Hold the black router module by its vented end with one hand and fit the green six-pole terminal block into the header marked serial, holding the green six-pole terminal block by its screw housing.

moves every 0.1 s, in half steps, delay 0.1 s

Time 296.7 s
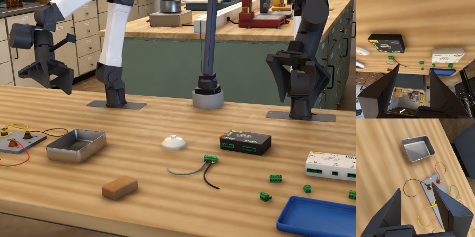C518 R410588592514578438442456431075 L565588538469584455574492434075

hold
L486504496500498500500
L463512489503494501500
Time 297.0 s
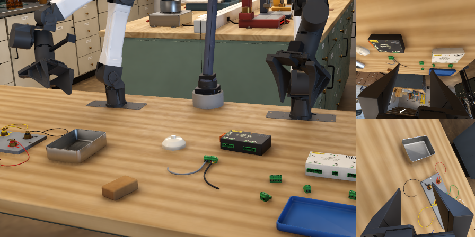C518 R410588592514578438442456431075 L565588538469584455574492434075

L436518482504490501500
L415524476504486501500
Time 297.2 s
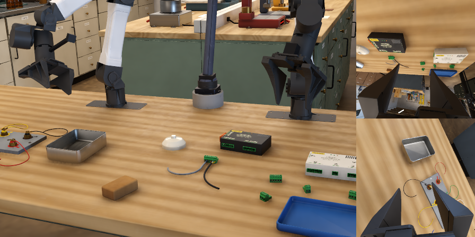C518 R410588592514578438442456431075 L561589537470584455576493435075

L402526474504484501500
L396526476507484502500
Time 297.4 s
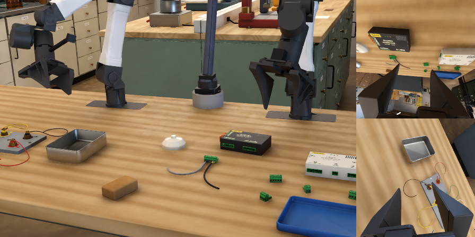C518 R410588592514578438442456431075 L550592534472585455579494440075

L396526476507484502500
L397530472506484500500
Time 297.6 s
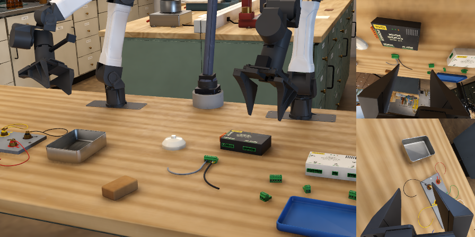C518 R410588592514578438442456431075 L542594532473586455582496443075

L396532470504482501500
L395532472504482501500
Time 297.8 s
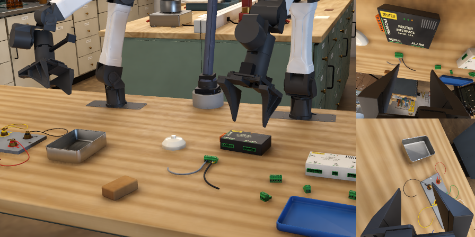C518 R410588592514578438442456431075 L533597529476586456585497447075

L400532477507484502500
L411534478507484502500
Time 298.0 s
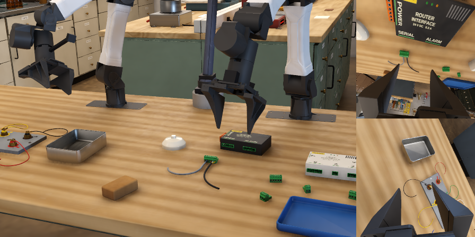C518 R410588592514578438442456431075 L523600527478587456588498452075

L434536483504486501500
L458534488504490499500
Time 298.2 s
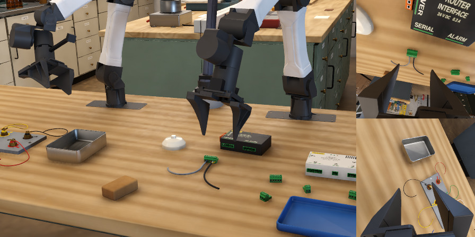C518 R410588592514578438442456431075 L515603525479588457590500456075

L479526494502494499500
hold
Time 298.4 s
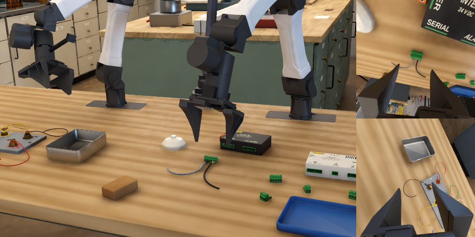C518 R410588592514578438442456431075 L511606524481588457591500459075

hold
hold
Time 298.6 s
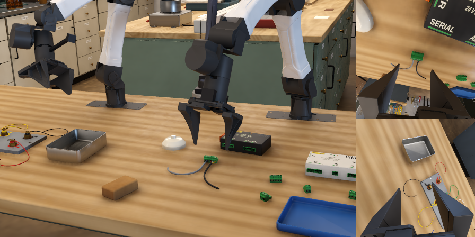C518 R410588592514578438442456431075 L511607524481588457591500459075

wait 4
L497510499497500499486
L498518501492500496471
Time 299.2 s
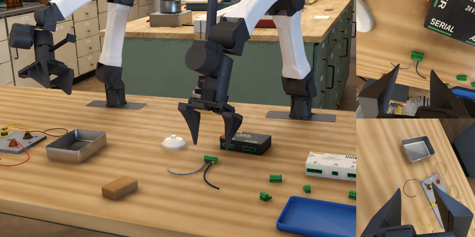C518 R410588592514578438442456431075 L511608524481588457591499459062

L498524501490500495500
L496524501490500495500
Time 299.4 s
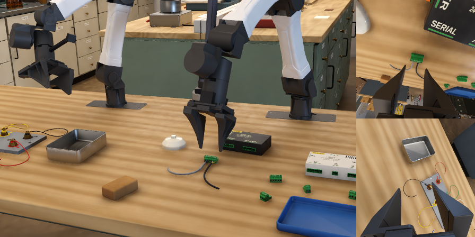C518 R410588592514578438442456431075 L511610524483587454591496459046

L496516501493500498500
hold
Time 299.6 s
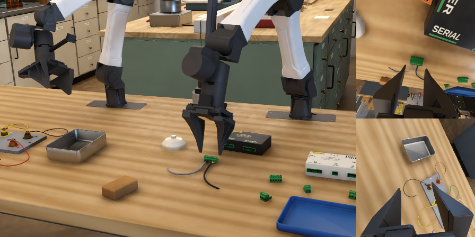C518 R410588592514578438442456431075 L510611524484586452591495459046

hold
hold
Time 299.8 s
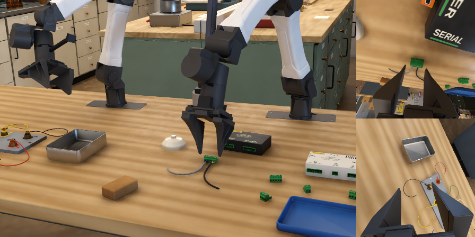C518 R410588592514578438442456431075 L510612524484586452591494459046

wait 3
L501502497500498500500
L502504499498496501500
L502510499
L504516499
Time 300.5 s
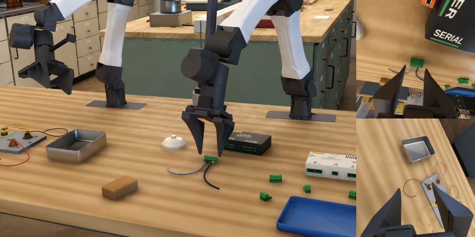C518 R410588592514578438442456431075 L510612524484586451591494460046

L500516500500498500500
L499516498
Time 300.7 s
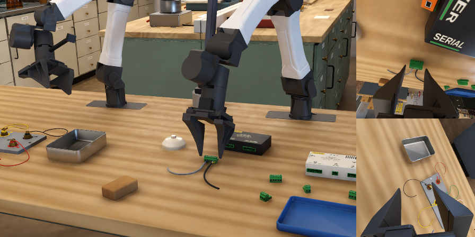C518 R410588592514578438442456431075 L511614524484586451592494460046

hold
hold
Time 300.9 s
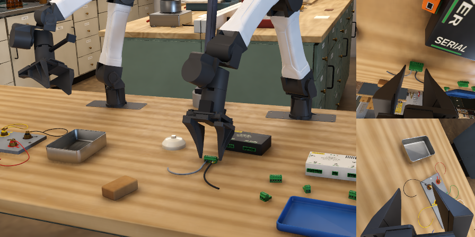C518 R410588592514578438442456431075 L511615524484586451592494461046

hold
L500502500500500500460
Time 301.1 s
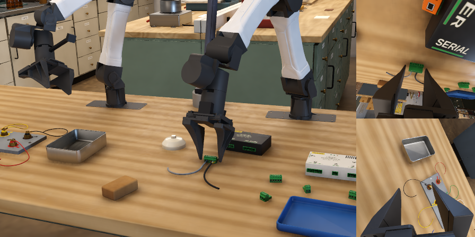C518 R410588592514578438442456431075 L511615524484586451592494461046

L500502500500500500460
L500502500500500500460
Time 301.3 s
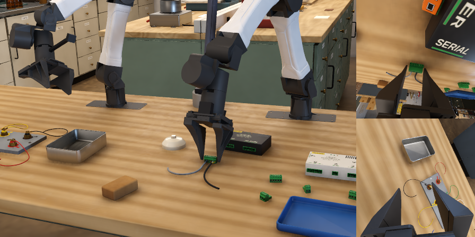C518 R410588592514578438442456431075 L511615524484586451592494461030

hold
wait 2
L500484500
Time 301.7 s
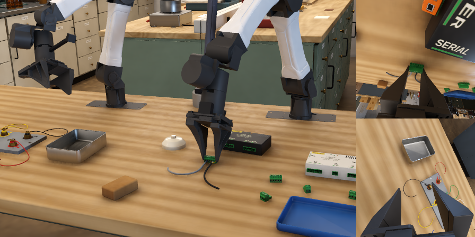C518 R410588592514578438442456431075 L511615524484586451592494461030

L498466501
L494454502499508498500
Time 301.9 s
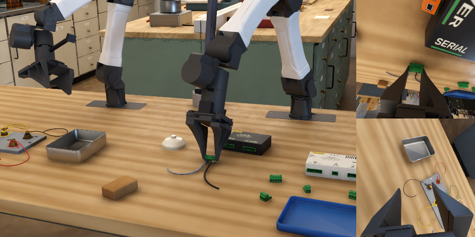C518 R410588592514578438442456431075 L511614524485586451592494461030

L489454504499518498500
L476466510501536497500
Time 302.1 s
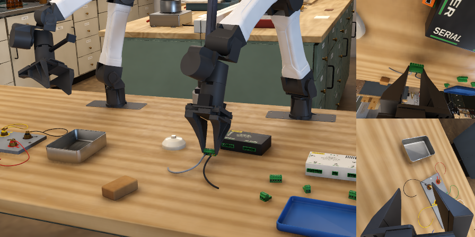C518 R410588592514578438442456431075 L510610525484586452591494458030

L462480514501550497500
L455488518503560497500
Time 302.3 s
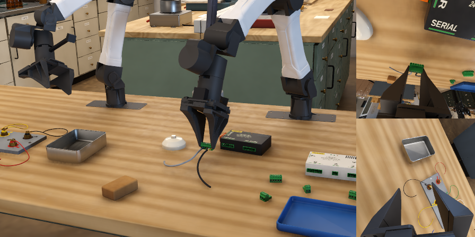C518 R410588592514578438442456431075 L507607526478586454585493447030

L453494519503566495500
L454496521503568495500
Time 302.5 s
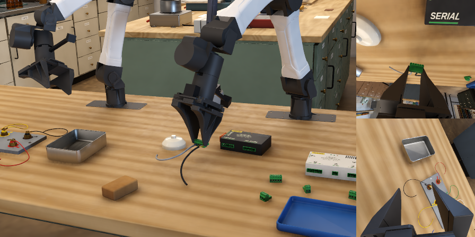C518 R410588592514578438442456431075 L503606527471587460572493431030

L455498523503568495500
L455500523503566495500
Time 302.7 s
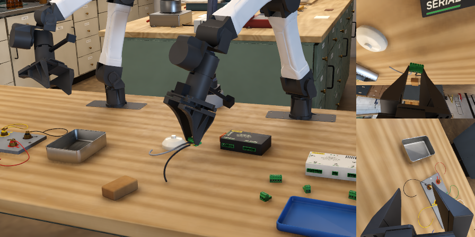C518 R410588592514578438442456431075 L499605529464588468555492417030

L458506519503564495500
L465518515501554497500
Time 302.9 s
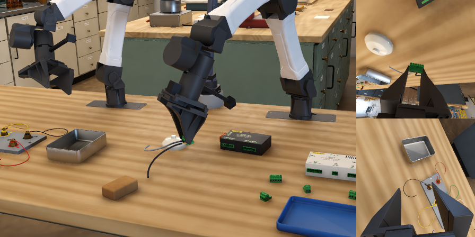C518 R410588592514578438442456431075 L494606532459589479531492405030

L472532511501542497500
L483542507501524497500
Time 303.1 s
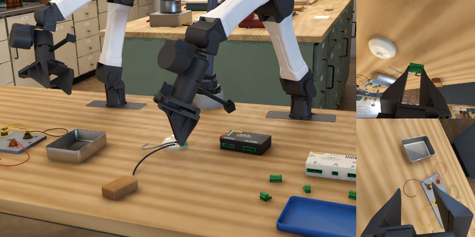C518 R410588592514578438442456431075 L491608533457589485519493402030

L490542503
L496528501500504500500
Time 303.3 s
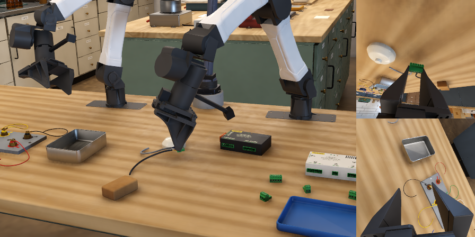C518 R410588592514578438442456431075 L490612533457590488513493401030

L498514501
hold
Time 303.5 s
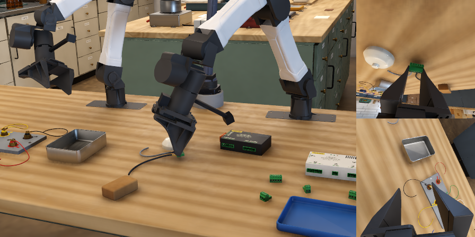C518 R410588592514578438442456431075 L490614533457590488512493401030

hold
hold
L497504499
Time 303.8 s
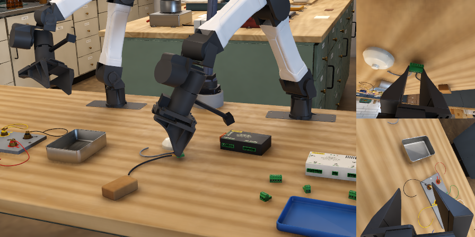C518 R410588592514578438442456431075 L490614533457590488512493401030

L497508499
L500500500500500500500
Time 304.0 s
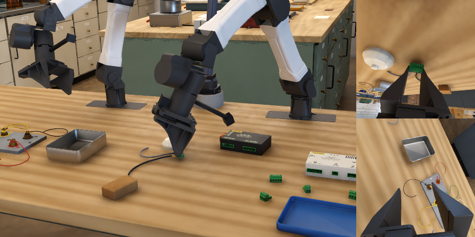C518 R410588592514578438442456431075 L490615533457590488512493401030

L498496501
hold
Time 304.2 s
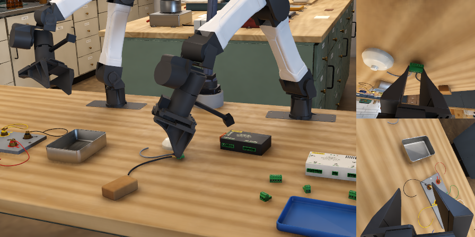C518 R410588592514578438442456431075 L490615533457590488512493401030

hold
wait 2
L499500498501500502516
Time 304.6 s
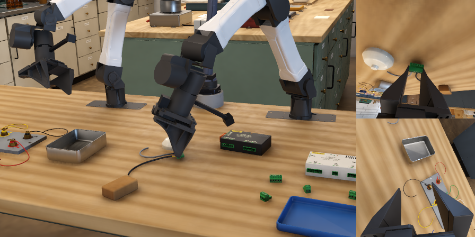C518 R410588592514578438442456431075 L490615533457590488512493401030

L497500499
hold
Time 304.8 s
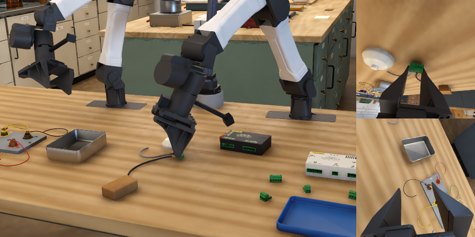C518 R410588592514578438442456431075 L490615533457589489512493401043

hold
hold
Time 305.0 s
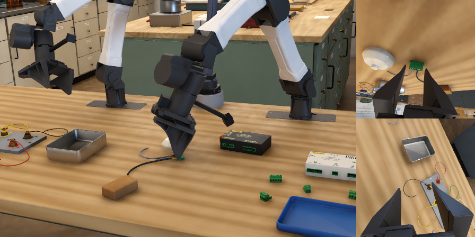C518 R410588592514578438442456431075 L490615533457589489512493401046

hold
R522504485504494499500 L500480500500502500500
R548510466508488500500 L507462502501504502510
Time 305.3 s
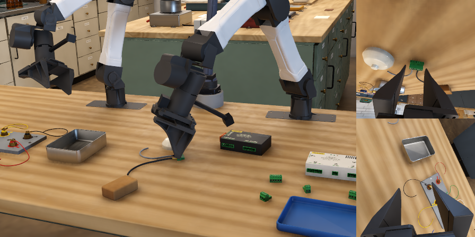C518 R411588591514578439443456431075 L490614533457589489512493401046

R570516449512482498500 L525450505501508504500
R583518438514478498500 L549450508502516508500
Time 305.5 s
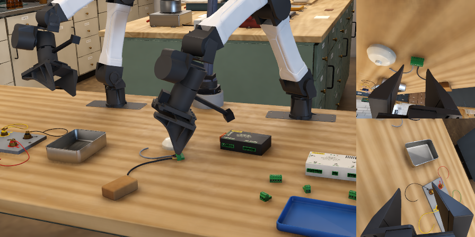C518 R416589588517579442446458427075 L491610533456589489510493401056

R594520431516474497500 L576458514505526511500
R599518429516474499500 L599468521507534515506
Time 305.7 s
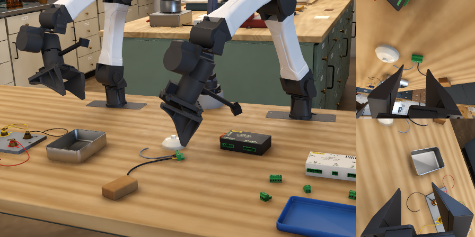C518 R424591581522582447451462421075 L496606534453588493505494400056

R603520428516474499500 L615476525507540517500
R603522428516474499500 L620478523508542518507
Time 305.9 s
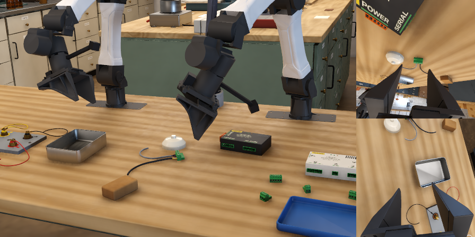C518 R433593574527584454458467415075 L506603536448586501493497400062

R602526430516474499500 L622482522510542518500
R602528430516474497500 L622484522510542518506
